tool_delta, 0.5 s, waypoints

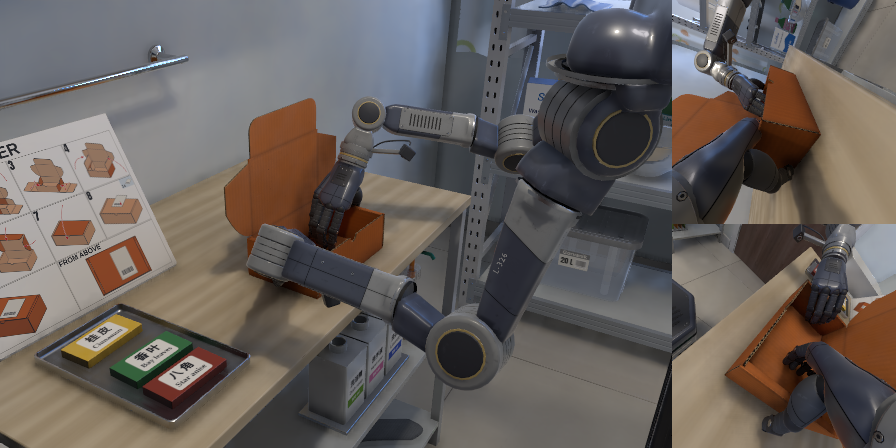R 24 589 1194, -1 99 16, -50 13 -85, 82, tips 15 -3 124, 20 95 125, 4 94 125, -13 89 122, -27 91 108. L -79 594 1023, -35 81 47, -51 25 -82, 7, tips 13 -36 123, 21 -57 124, 4 -59 125, -12 -62 121, -28 -66 109. Base. Camera 1372, 1 43 90, 100 -2 0

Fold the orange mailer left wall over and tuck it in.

R498500502500500500499t500501500i501500500m500499500r500500500l500500500 L499500503501499500493t503493498i500500500m500502499r500501499l501502500 B500500500
